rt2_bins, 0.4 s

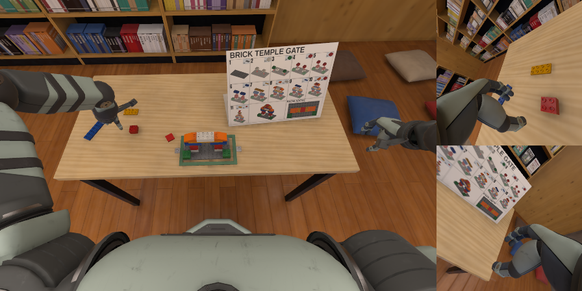R 389 -442 938, -1 1 -100, 98 -18 -1, 44, tips 13 11 104, 20 67 105, 5 68 105, -8 34 55. L 539 403 807, -1 0 -100, -59 -80 1, 44, tips 12 -11 104, 20 -68 105, 5 -68 105, -9 -34 55. Base. Head 0 62. Camera 116 0 1422, 47 0 -88, 0 -100 0

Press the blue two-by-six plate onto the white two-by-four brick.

0 128 128 128 128 128 128 115 128 128 128 128 128 128 128 128 128 128 128 128 139 198 113 129 128 165 115 128 128 128 128 128 128 128 128 128 128 128 128 128 128 128 128 128
